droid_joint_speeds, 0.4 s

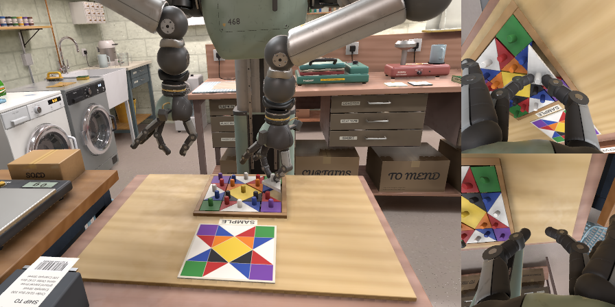R joints 106 33 -127 134 -67 -9 -91, 358 -193 942, 1 -10 -99, 10 -99 10, 23, tips 0 -21 145, 23 102 129, 0 19 147, -23 99 132. L joints 83 24 -112 119 -66 -13 50, 348 64 871, -7 -8 -99, 66 75 -11, 10, tips 0 14 145, 23 -94 136, 0 -13 146, -23 -96 134. Torso joints 811. Base. Camera 1147 122 1243, -91 -19 -36, -18 98 -6

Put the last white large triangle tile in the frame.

[0.00, 0.00, 0.00, 0.00, 0.00, 0.00, 0.00, 0.82, 0.000, 0.000, 0.000, 0.000, 0.000, 0.000, 0.000, 0.000, 0.000, 0.000, 0.000, 0.000, -0.02, 0.00, -0.01, -0.02, 0.02, -0.02, -0.03, 0.95, 0.000, 0.000, 0.000, 0.000, 0.000, 0.000, 0.000, 0.000, 0.000, 0.000, 0.000, 0.000, 0.000, 0.000, 0.000, 0.000]
